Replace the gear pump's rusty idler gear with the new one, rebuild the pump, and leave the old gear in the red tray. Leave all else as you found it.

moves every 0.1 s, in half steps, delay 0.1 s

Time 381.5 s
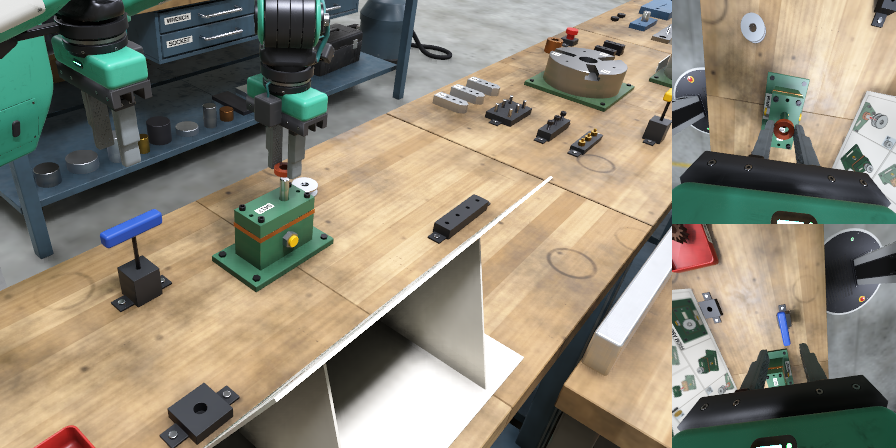C536 R439587404503600502425501566045e381554333 L487609436500600500575500434029e470544528

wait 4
L498506501
L498516501
L498520501
L498518501
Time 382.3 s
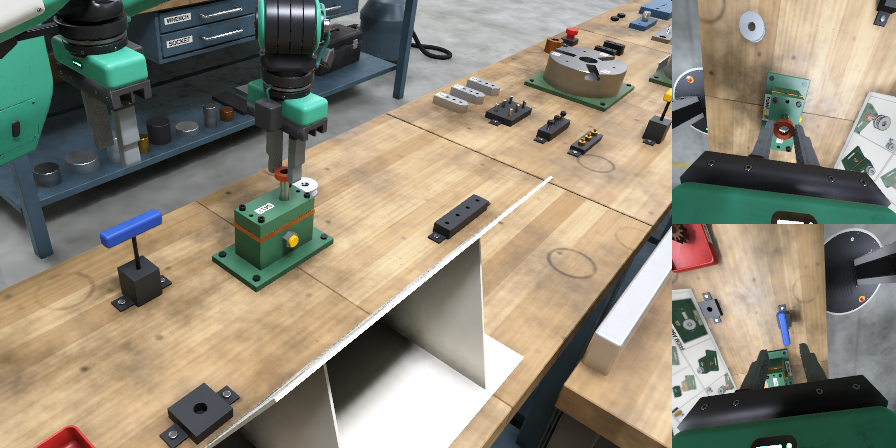C536 R439587404503600502425501566045e381554333 L487611436500600500575500434029e470545528

L496522499
L496526499
L498526501
L498520501e504506492
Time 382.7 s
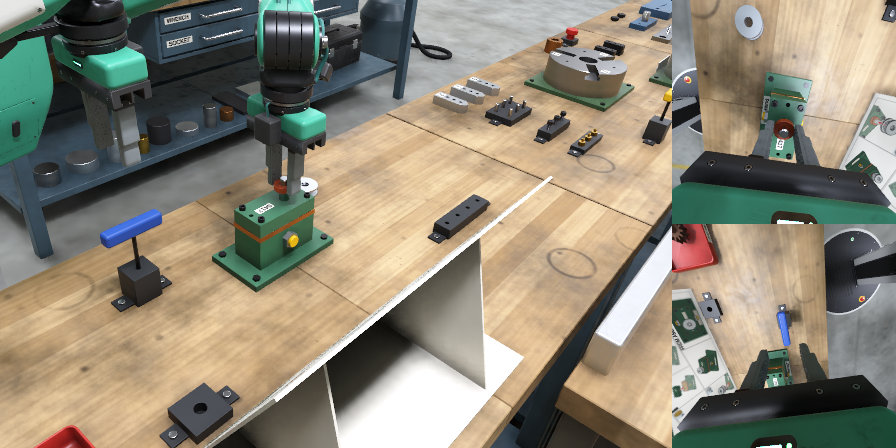C536 R439587404503600502425501566045e381554333 L487616436500600500575500434029e471547527

L498518501
L497514499
L498508501
L498502501
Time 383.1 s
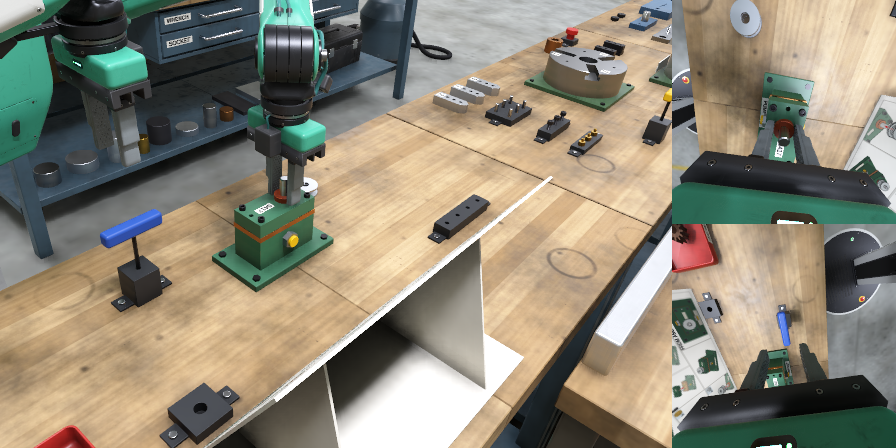C536 R439587404503600502425501566045e381553333 L487620436500600500575500434029e472548527

hold
hold
L498502501500500500521
hold
hold
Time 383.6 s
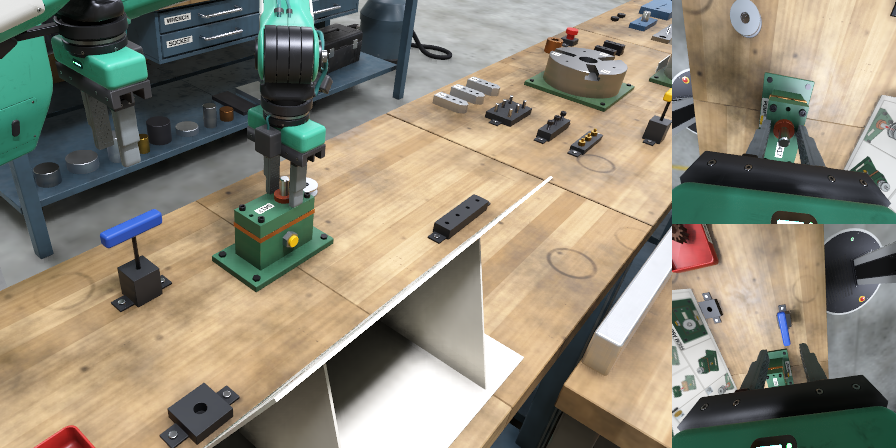C536 R439587404503600502425501566045e381554333 L487620436500600500575500434048e472548527

hold
L498490501
L498472501
L499448503
L498430507e487472506
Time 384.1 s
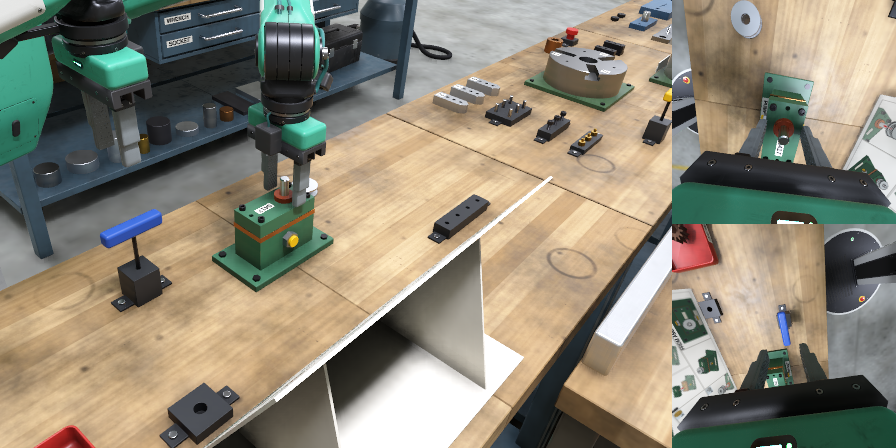C536 R439587404503600502425501566045e381553333 L487618436500600500575500434050e472548527

L502446527
L506490559
L512530584
L515548592e495530577
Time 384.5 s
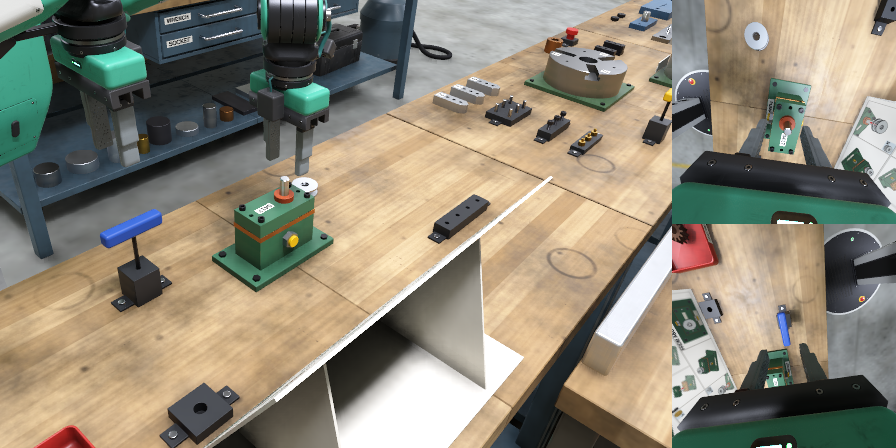C536 R439587403503600502425501566045e381554333 L488609442501600500575499434050e469545534

L512554591e490528574
L509552587
L510552585
L512550582
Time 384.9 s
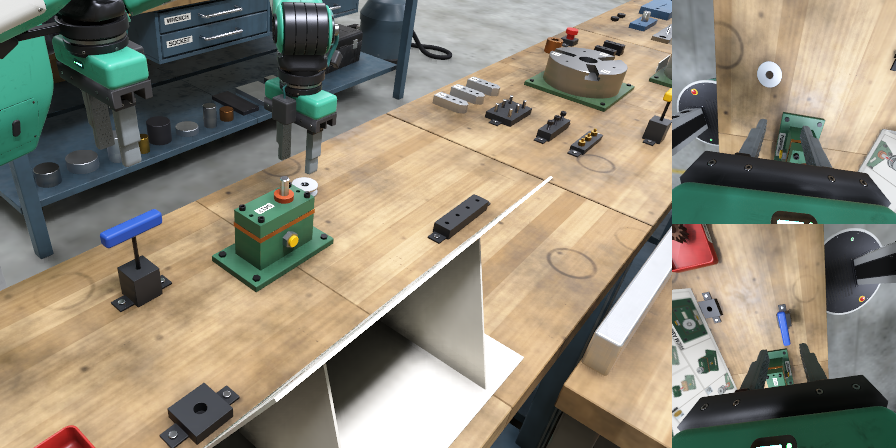C536 R439587404503600502425501566045e381554333 L491620462500600499575499434050e467551551

L509540568
L504528547e488518535
L502516527e494506514
hold
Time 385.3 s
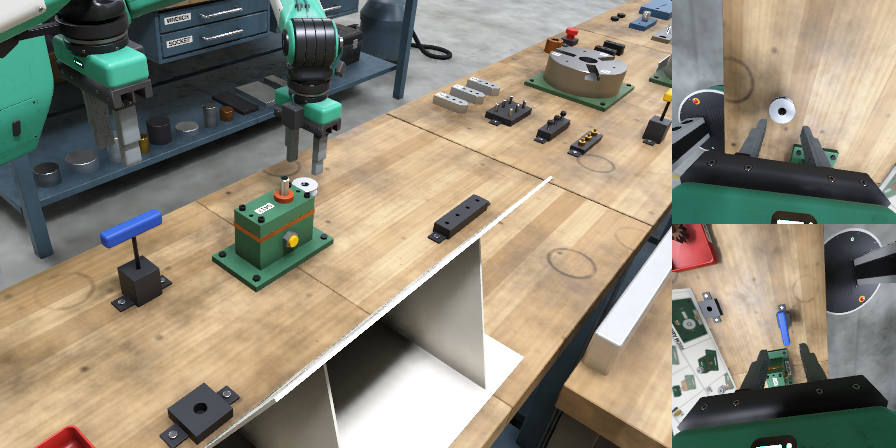C536 R439587404503600502425501566045e381554333 L493630476500600499575499434050e464558563

hold
hold
hold
hold
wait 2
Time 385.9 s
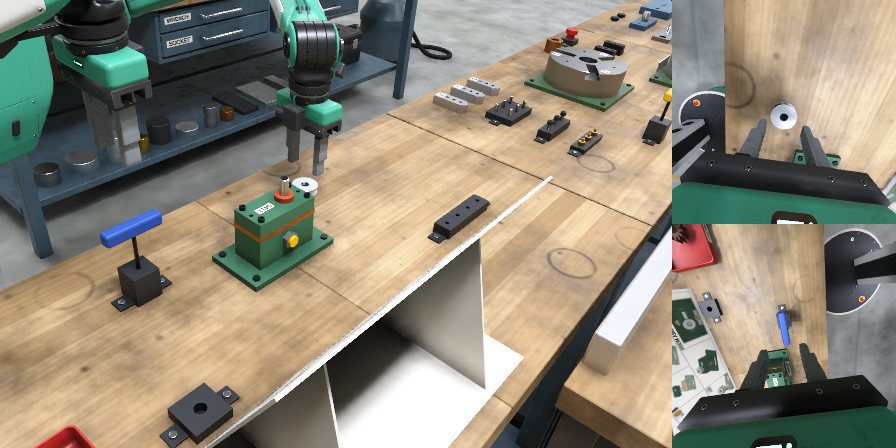C536 R439587404503600502425501566045e381554333 L494630478500600500575500434050e463558564

hold
L498514501499500498520
L498530501
L496546501
L498550501
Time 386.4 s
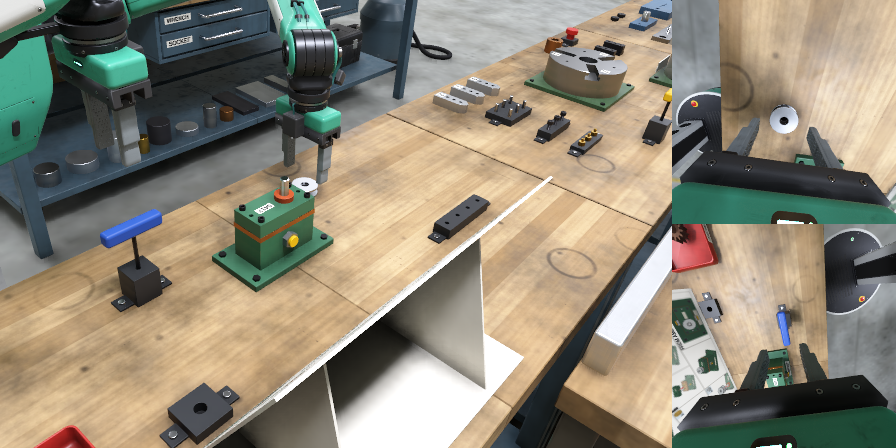C536 R439587404503600502425501566045e381554333 L494635478501600500575499434070e464560564

L498544501
L497528499
L496512499
hold
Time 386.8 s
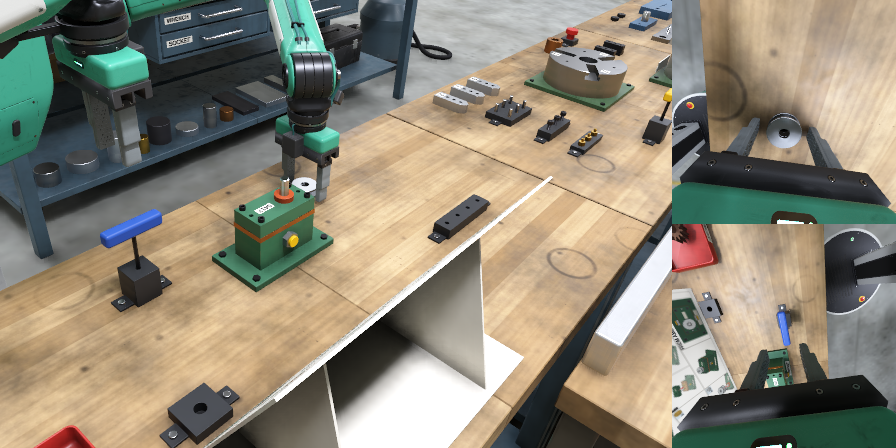C536 R439587404503600502425501566045e381554333 L494644478501600500575499434070e465563563

L498498501
hold
hold
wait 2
L499498496
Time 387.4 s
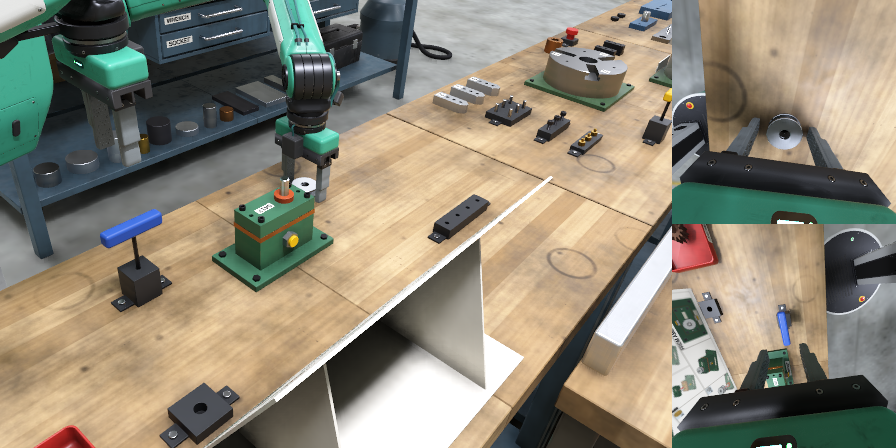C536 R439587404503600502425501566045e381554333 L494644478501600500575499434070e465564564

Le503492491
hold
hold
hold
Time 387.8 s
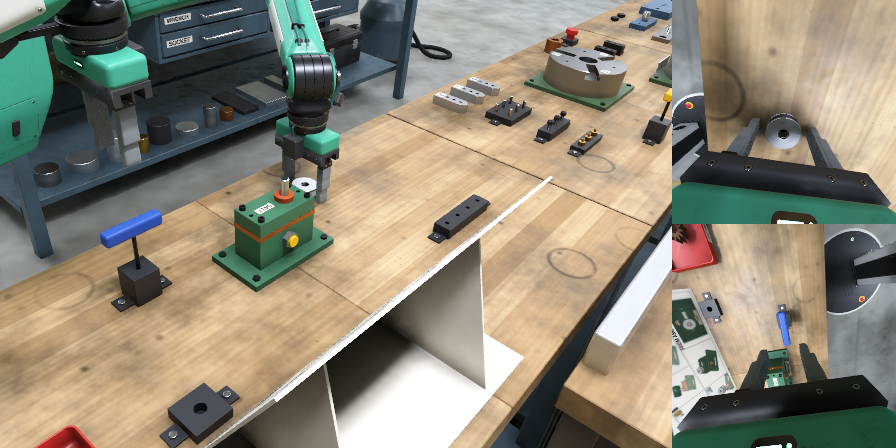C536 R439587404503600502425501566045e381554333 L494644478501600500575499434070e465563563

L498496501500500500460
L498496501500500500460
L497498499502500499460
L496498499502500499460
L496498499500500500490
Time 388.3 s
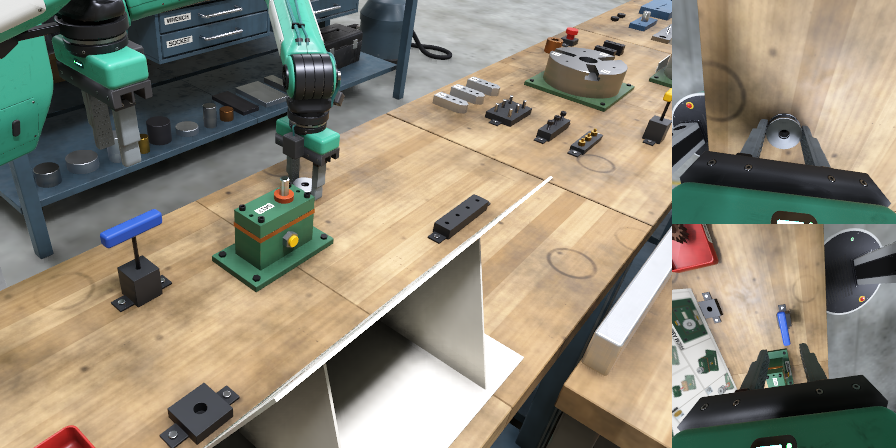C536 R439587404503600502425501566045e381554333 L494644478501600500575499434048e465562563

L497498499500500500490
L497488499500500500490
L498472501
L499448496
